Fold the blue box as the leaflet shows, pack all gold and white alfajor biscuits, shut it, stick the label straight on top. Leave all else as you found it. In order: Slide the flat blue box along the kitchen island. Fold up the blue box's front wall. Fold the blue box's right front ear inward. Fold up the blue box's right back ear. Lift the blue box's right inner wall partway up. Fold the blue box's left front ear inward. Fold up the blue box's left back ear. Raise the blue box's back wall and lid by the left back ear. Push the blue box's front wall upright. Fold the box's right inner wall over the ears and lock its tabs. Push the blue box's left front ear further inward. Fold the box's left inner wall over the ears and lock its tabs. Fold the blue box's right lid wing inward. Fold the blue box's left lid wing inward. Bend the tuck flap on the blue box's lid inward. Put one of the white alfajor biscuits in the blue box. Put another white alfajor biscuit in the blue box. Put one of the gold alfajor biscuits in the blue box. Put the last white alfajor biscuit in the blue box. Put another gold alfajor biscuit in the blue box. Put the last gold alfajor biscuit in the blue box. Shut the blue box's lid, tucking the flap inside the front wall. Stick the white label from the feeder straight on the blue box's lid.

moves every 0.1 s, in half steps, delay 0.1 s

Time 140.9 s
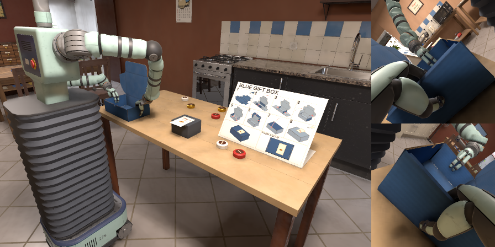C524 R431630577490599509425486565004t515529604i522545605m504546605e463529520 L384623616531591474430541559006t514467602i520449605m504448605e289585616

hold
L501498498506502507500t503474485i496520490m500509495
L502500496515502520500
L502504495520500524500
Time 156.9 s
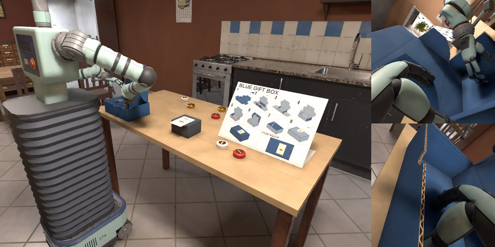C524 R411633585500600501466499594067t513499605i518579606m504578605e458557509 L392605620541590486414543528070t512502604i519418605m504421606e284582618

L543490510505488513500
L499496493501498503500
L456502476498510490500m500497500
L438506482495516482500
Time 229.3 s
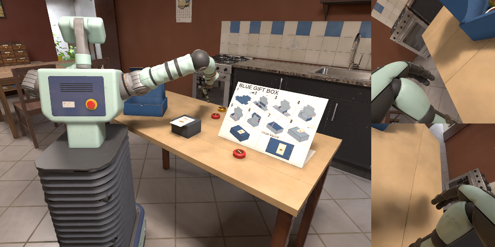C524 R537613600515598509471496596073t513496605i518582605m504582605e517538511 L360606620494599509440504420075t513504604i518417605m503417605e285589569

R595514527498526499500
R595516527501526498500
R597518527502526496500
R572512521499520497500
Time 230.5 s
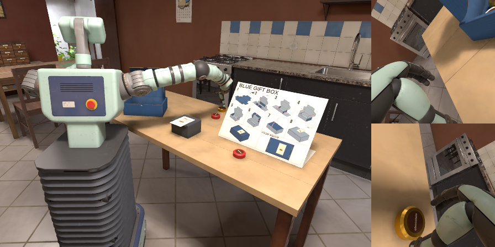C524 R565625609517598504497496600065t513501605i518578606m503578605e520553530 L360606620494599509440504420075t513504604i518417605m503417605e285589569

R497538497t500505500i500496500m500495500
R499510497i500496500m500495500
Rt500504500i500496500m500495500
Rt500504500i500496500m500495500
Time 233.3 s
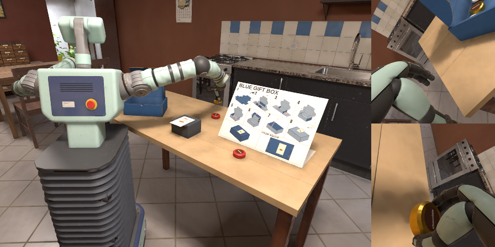C524 R555616606517598505493496600049t513508604i518571605m503569605e520547523 L348600607495599511431504427075t513504604i518417605m503417605e273586558

R408464475498486504500 L454476456500512500500
R406464474498486504500 L455478454500512500500
R408462475500486504500t502517498i498488499m501493499 L455478454498512499500
R408464475500486504500 L455478454498512499500e467480442
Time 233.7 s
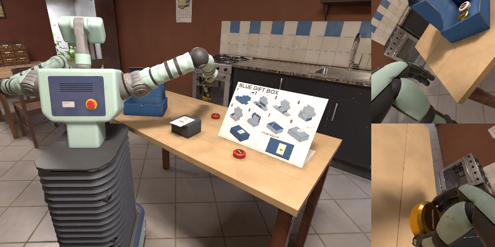C524 R535609601515599506483497598049t513508604i518571605m503569605e517536513 L339596597496599511425504434075t513504604i518417605m503417605e264581547

R406464474498486504500 L459480458499510502500e473484447
R406464474498486505500 L475488473499506502500
R408464475498486505500
R410466476498484504500
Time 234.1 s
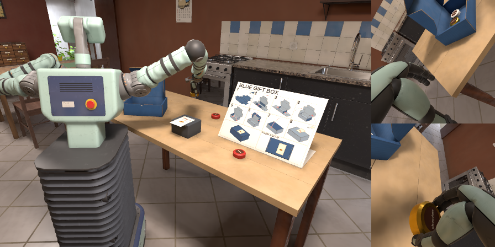C524 R515601595512599507473497596049t514508605i517571605m503569605e512528505 L332593590496599511421504439075t513504604i518417605m503417605e258577536

R410466476500484504500
R408464475499486506500 L499496497
R415466476498488505500
R448478484498492504500t499517498i500489499
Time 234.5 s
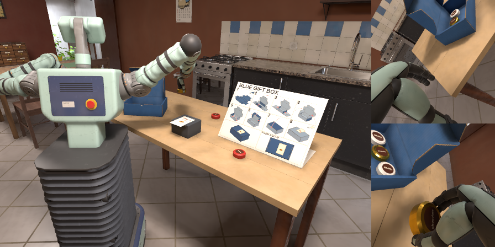C524 R495594590509599508463496593049t514508605i517571605m503569605e507521500 L332593591496599510421503439075t513504604i518417605m503417605e258577536

R481492494
hold
hold
hold
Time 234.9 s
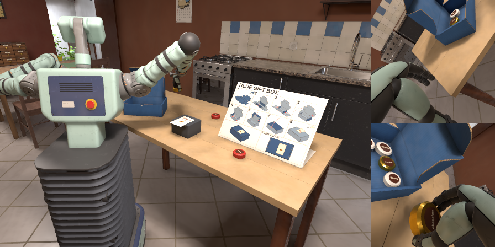C524 R490593589508599507461497592049t513508605i518571605m503569605e506520498 L332593591496599510421503439075t513504604i518417605m503417605e258577536

hold
hold
R502498496
hold
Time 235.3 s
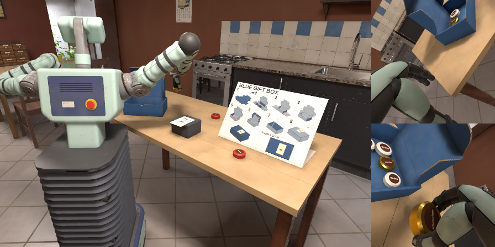C524 R490593589508599507461496592049t513508605i518571605m503569605e506520498 L332593590496599511421504439075t513504604i518417605m503417605e258577536

hold
hold
R499496497 B500499498
B498498491
B495495480
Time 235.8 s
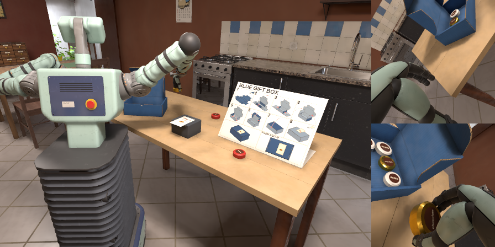C524 R491593588508599507461496592049t513508605i518571605m503569605e506520498 L332593591496599511421504439075t513504604i518417605m503417605e258577536

B493492470
B491489461
B489487452
B487486444
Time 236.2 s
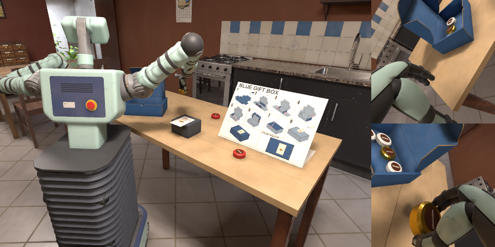C524 R502592576509599506469497595049t513508605i518571605m503569605e509520484 L344593592497599511416504446075t513504604i518417605m503417605e266577544

B485484437
B484482431
B483481427
B482481425
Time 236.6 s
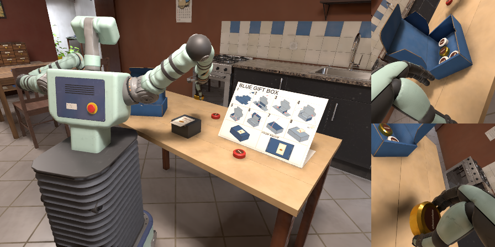C524 R524593546510599505488497599049t513508605i518571605m503569605e513520454 L372593592499599511407504463075t513504604i518417605m503417605e286577560

B481480423
B481480422
B482481424
B483482427
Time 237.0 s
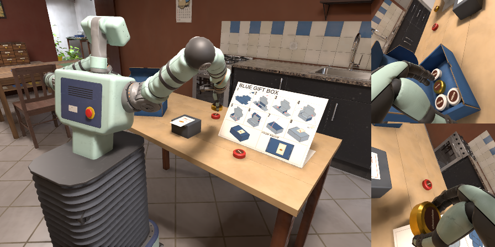C524 R543593503510599502512496599049t513508605i518571605m503569605e510520417 L406593584502599511401503486075t513504604i518417605m503417605e314577574

B484482431
B485483437
B487485444
B489488451
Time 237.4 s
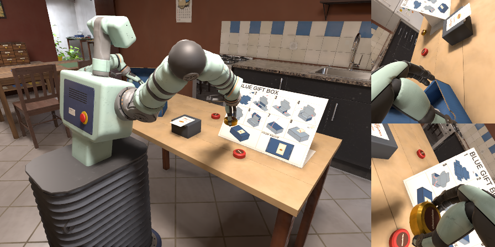C524 R550593462511599500533496594049t513508605i518570605m503569605e500520385 L434593570504599510400503508075t513504604i518417605m503417605e342577580

B490490460
B492492469
B495494479
B498497490
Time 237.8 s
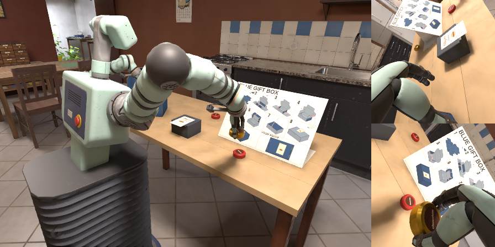C524 R550593437511599499545496589049t513508604i518570605m503569605e491520367 L449592559505599510402503521075t513504604i518417605m503417605e359577581

B501499495
B503498490
B506495481
B509493471
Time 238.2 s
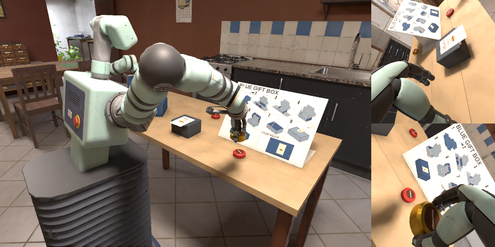C524 R550592432511599498548497588049t513508604i518570605m503569605e489520364 L453593558506599509403504524075t513504604i518417605m503417605e364577581

B512491462
B515488453
B517486445
B518485438
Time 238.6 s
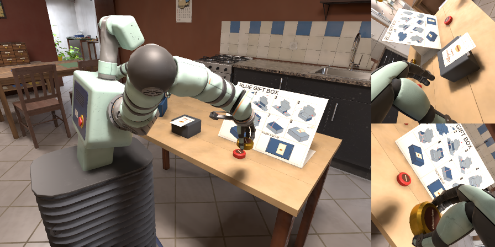C524 R553592416510599497558496582049t513508604i518570605m503569605e485520355 L472593551507599509406504535075t513504604i518417605m503417605e386577585

B520483432
B522481429
B522481425
B522480422
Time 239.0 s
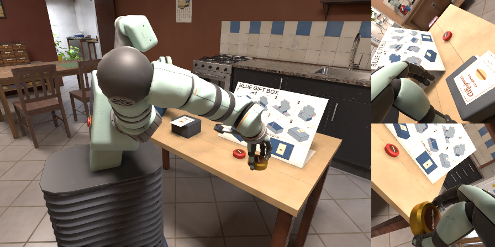C524 R555592386510599495573496568049t513508604i518570605m503569605e475520340 L503593535509599507415504553075t513504604i518417605m503417605e426577586

B523480422
B523480423
B523480424
B522481427
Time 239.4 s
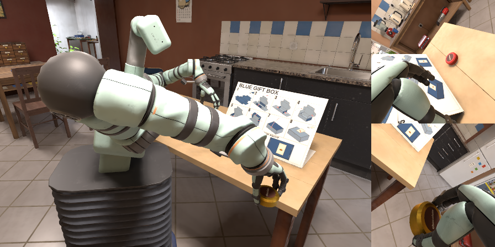C524 R549593351508599493587496548049t513508604i518570605m503569605e460520326 L534593509510599505431503572075t513504604i518417605m503417605e472577577

B520483432
B518484438
B517486444
B515488451
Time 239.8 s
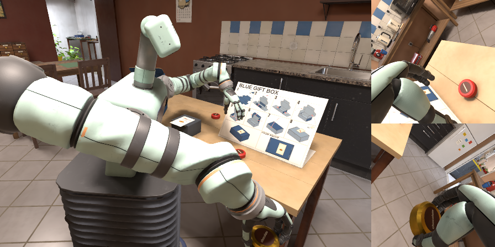C524 R537593322506599491596496529049t513508604i518570605m503569605e445520317 L556593479511599503448503585075t513504604i518417605m503417605e509576559

B512490459
B509492469
B507495479
B504497488
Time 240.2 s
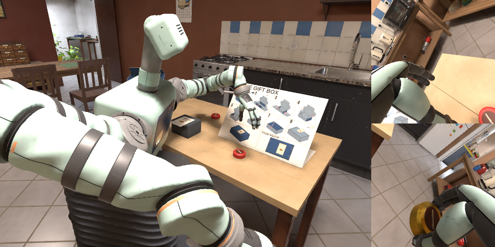C524 R526593306505599491599496516049t513508604i518570605m503569605e435520313 L566593460511599501459503591075t513504604i518417605m503417605e530577545

hold
hold
hold
hold
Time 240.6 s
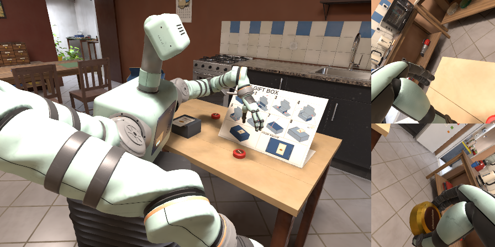C524 R524593304505599491599496514049t513508604i518570605m503569605e433520313 L567592457511599501461503592075t513504604i518417605m503417605e533577543

hold
hold
hold
hold
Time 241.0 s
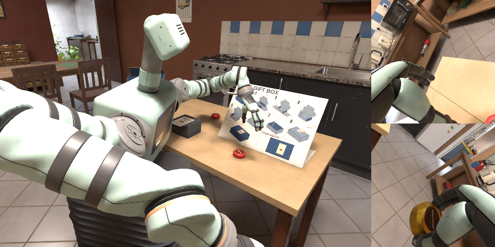C524 R524593304505599491599497514049t513508604i518570605m503569605e433520313 L567593457511599501461503592075t513504604i518417605m503417605e533577543

L482494545499488502500
L468492587499474502500e408496556
L461492599499470502500e401528546
L463492599499470502500
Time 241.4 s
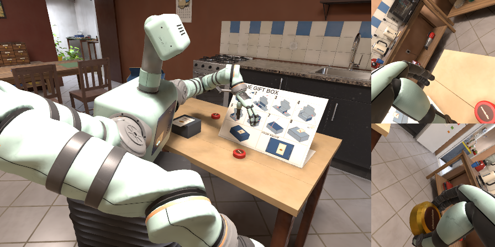C524 R524593304505599491599496514049t513508604i518570605m503569605e433520313 L563592468510599501450504586075t513504604i518417605m503417605e522576549

L465492598501470503500
L465492598501470503500
L462492597501470503500
L459496598500472504500e410534500
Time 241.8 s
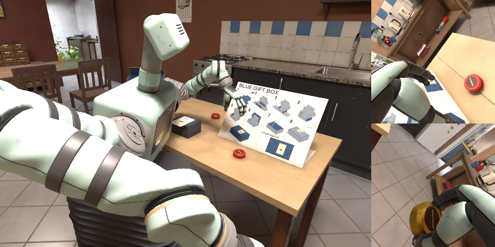C524 R524593304505599491599496514049t513508604i518570605m503569605e433520312 L555590490509600501432505573075t513504604i518417605m503417605e500587554

L455498598500474504500e411534494
L452500595500476504500e411528489
L451504592500478504500e411524485
L451506592498478505500e415520480
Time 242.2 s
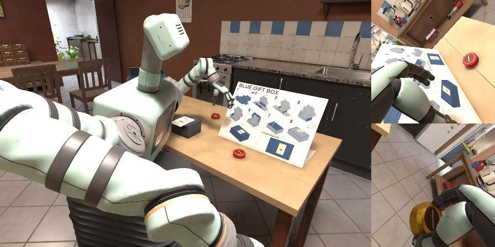C524 R524592304505599491599496514049t513508604i518570605m503569605e433520313 L545590511507600501419505558075t513504604i518417605m503417605e480596552

L452506595498478505500e425516478
L460506596497476503500e438512477
L480510596496472505500e465508485
L502510595496466505500e490506493
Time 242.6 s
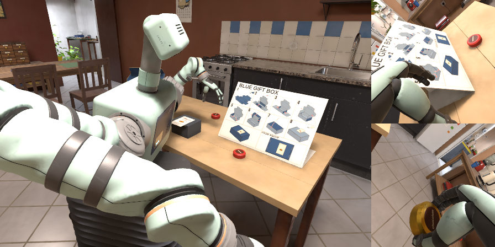C524 R524593304505599491599496514049t513508604i518570605m503569605e433520312 L536592532504600498410505543075t513504604i518417605m503417605e463600547

L522512588494464504500e511506500
L537512580492464503500e528508506
L546512575493462501500e536508507
L554512572493462501500e547508508
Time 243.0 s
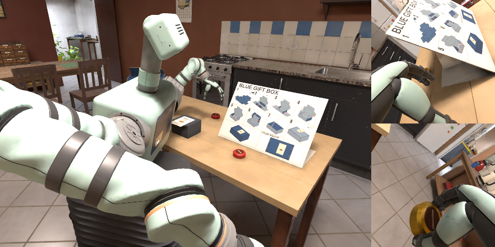C524 R524593304505599491599496514049t513508604i518570605m503569605e433520312 L541595550503600492402504517075t513504604i518417605m503417605e465601547

L563514569488466501500e560506509
L576514566485472500500e570504509
L584514557481476498500e578502506
L588516548479480497500
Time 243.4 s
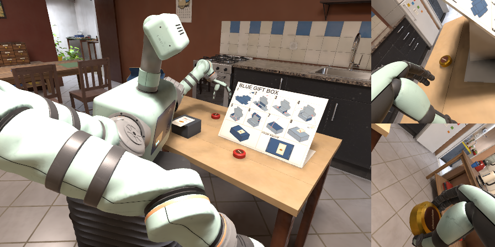C524 R524593304505599491599496514049t513508604i518570605m503569605e433520312 L557599565504598481400503494075t513504604i518417605m503417605e478602549

L592516540480486496500
L595518529480490496500
L594520504477498497500e590492489
L588518484478506495500e586494483
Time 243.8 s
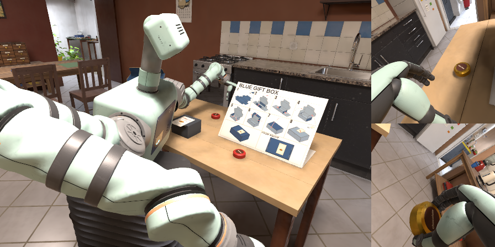C524 R524592304505599490599496514049t513508604i518570605m503569605e433520312 L578603572508593464401502485075t513504604i518417605m503417605e496599550

Rt501517498i499489499m501493498 L555510485489506495500
hold
hold
hold
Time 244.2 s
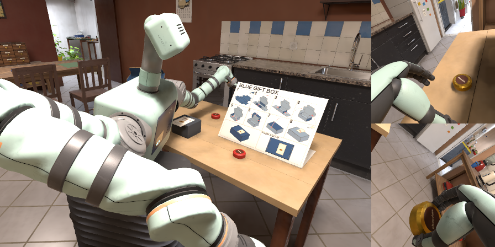C524 R525593304505599490599497514049t513508604i518570605m503569605e433520313 L588606570508590457401503488075t513504604i518417605m503417605e508598548

hold
L501498498
Le492490508
L498496499e473472521
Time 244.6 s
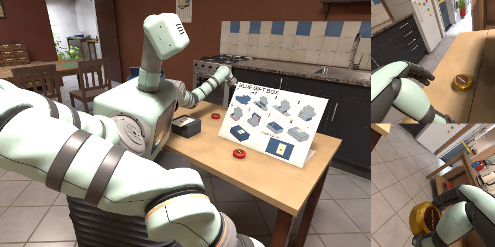C524 R524593304505599490599497514049t513508604i518570605m503569605e433520312 L588606570508590457401504488075t513504604i518417605m503417605e508598548

Le464458528
Le464450528
Le470448524
Le474448519
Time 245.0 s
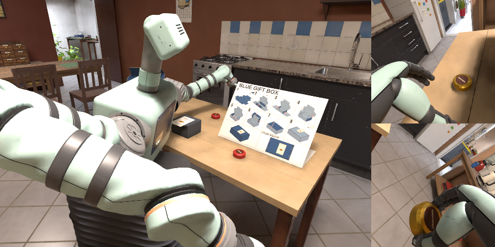C524 R524592304505599490599496514049t513508605i518570605m503569605e433520313 L588606570508590457401503488075t513504604i518417605m503417605e501590553

hold
hold
hold
L524516480496506500500
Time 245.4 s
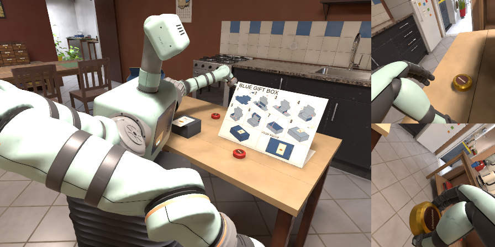C524 R524593304505599490599497514049t513508604i518570605m503569605e433520313 L588606570508590457401504488075t513504604i518417605m503417605e497583556

L552534462491514500500
L561538455492516499500
L561538455492516499500
L561538455490514498500
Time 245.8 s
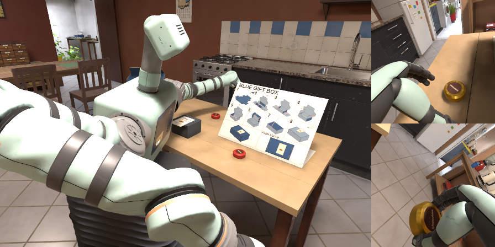C524 R525593304505599490599497514049t513508604i518570605m503569605e433520313 L599613562504587451400503498075t513504604i518417605m503417605e507586553

L556534457492514499500
L534518473
L508502491498502499500
hold
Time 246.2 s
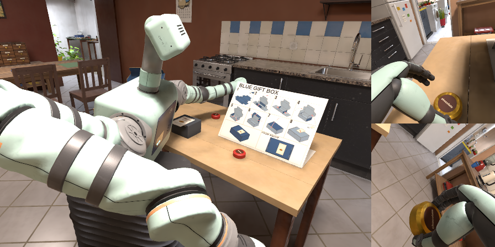C524 R525593304505599490599497514049t513508604i518570605m503569605e433520313 L609620555500585447400503506075t513504604i518417605m503417605e522589546

hold
hold
hold
L500496496
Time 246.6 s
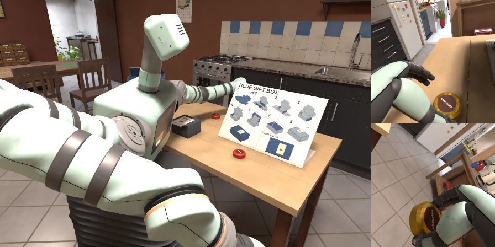C524 R524592304505599490599496514049t513508604i518570605m503569605e433520313 L608620555500584446400503506075t513504604i518417605m503417605e522589546

hold
hold
hold
L504516486t500495500i500507501m501504500
L510536476
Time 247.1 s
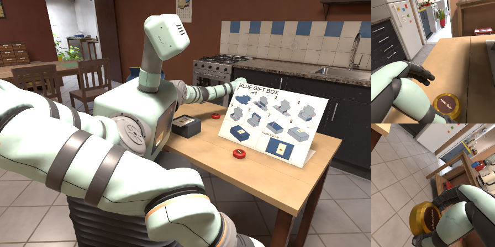C524 R524593304505599490599496514049t513508604i518570605m503569605e433520313 L609620555500584446400503506075t513504604i518417605m503417605e522589546

L508550482t500495500i500506500m500505500
L501556494t500496500i500504500m500505500
L498534499t500495500i500503500m500505500
L498508499t500495500i500504500m500505500
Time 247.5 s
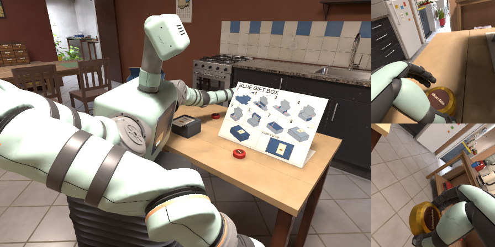C524 R525593304505599491599497514049t513508604i518570605m503569605e433520313 L610631551500584446400503506063t513499605i518425605m503422605e524595543

Lt500496500i500504500m500505500
Lt500496500i500504500m500505500
Lt500496500i500504500m500505500
Lt500501500i500499500m500505500
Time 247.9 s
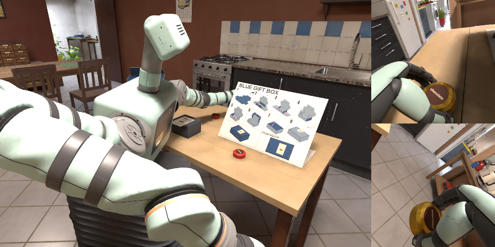C524 R524593304505599490599496514049t513508604i518570605m503569605e433520313 L610632551500584446400503506053t513494605i518429606m504428606e524595543

Lt500497500i500501500m500501500
Lt500489500i500505500m500502500
Lt501482499i499510499m500504499
Lt501482498i499510499m500505499
Li499511499m500507499
Li500511499
Lm500507499
hold
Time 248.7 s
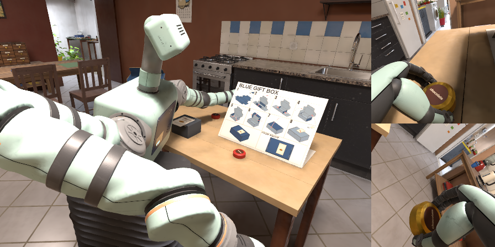C524 R524593304505599490599497514049t513508604i518570605m503569605e433520313 L611632551500584446400503506050t513492605i518430605m503429605e524595543

hold
L495476502
L492452508
L480434520
L466428533503496499500
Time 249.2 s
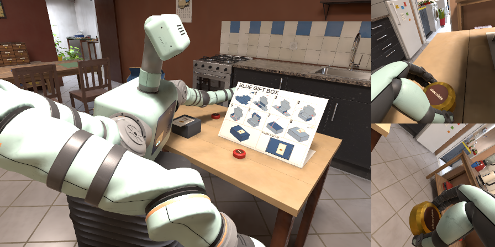C524 R525593304505599490599497514049t513508604i518570605m503569605e433520313 L610627552500584446400503505050t513492605i518430605m503430605e523593544

L448432545504490500500
L431442548504486500500
L424446549506484501500
L419448550508482501500
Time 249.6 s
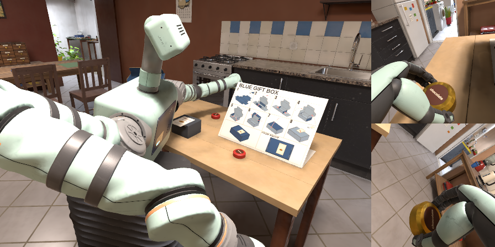C524 R524593304505599491599496514049t513508604i518570605m503569605e433520313 L599613561504586449400504498050t513492605i518430605m503430605e510587552

L413454543508484501500
L409460534510490502500
L403466516510496502500
L400470500510504502500
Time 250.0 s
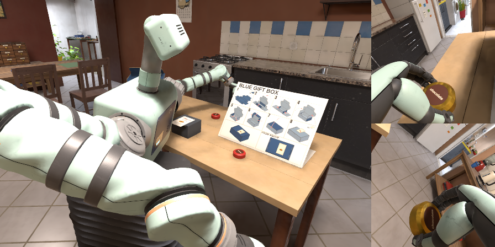C524 R524593304505599491599496514049t513508604i518570605m503569605e433520313 L581604571509590457401504487050t513492605i518430605m503430605e490582557

L399474482508512501500
L404478464506518501500
L407478453506522501500
L413478444505526502500t500483498
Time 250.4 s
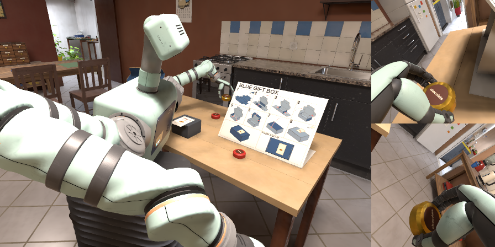C524 R524592304505599490599496514049t513508604i518570605m503569605e433520313 L559598567506593463400504494050t513492605i518430605m503430605e471583555

L422480435504532502500
L430482426502536501500
L439484421500538500500
L449484417500538500500
